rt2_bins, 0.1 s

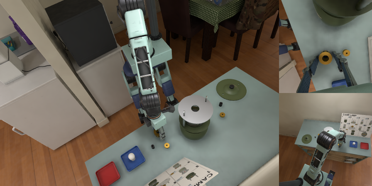R 492 -119 886, 0 -1 -100, 98 18 0, 60. Base. Camera 878 -192 1706, -63 7 -77, 34 92 -20

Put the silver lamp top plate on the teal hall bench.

0 128 128 128 128 128 128 137 128 128 128
